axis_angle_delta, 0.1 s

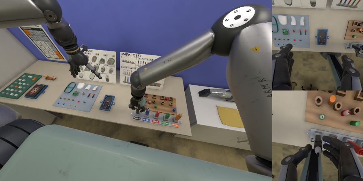R 393 63 122, 1 0 -100, 31 -95 1, 29, tips 0 -24 145, 23 21 146, 0 22 147, -23 22 147. L 447 378 329, 0 0 -100, 0 -100 0, 126, tips 0 76 145, 23 -74 147, 0 -74 147, -23 -74 147. Base. Camera 126 18 708, 57 12 -81, 21 -98 0

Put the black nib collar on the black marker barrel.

right position: -0.1 0.0 0.0; rotation: -0.02 0.00 1.00 27.0; gripper: 2.8; thumb: 0.0 0.0 0.0; index: 0.0 -0.1 0.0; middle: 0.0 0.0 0.0; ring: 0.0 0.0 0.0
left position: 0.0 0.0 0.0
base: 0.0 0.0 0.0
